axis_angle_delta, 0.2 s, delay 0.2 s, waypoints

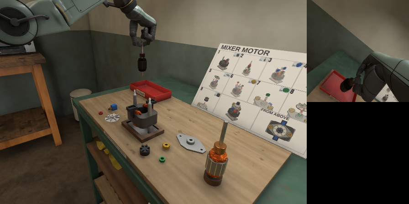R 712 411 242, 5 1 -100, 93 38 5, 0, tips 22 44 128, 25 64 130, 8 54 76, -14 51 67. Camera 524 -346 350, 27 86 -43, 96 -29 2

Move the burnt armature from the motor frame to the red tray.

position: 1.6 6.4 -3.3; rotation: 0.59 -0.55 -0.58 0.9; thumb: 0.2 1.2 -0.6; index: 0.2 -1.1 -0.7; middle: 0.0 0.0 0.0; ring: 0.0 -0.1 0.1
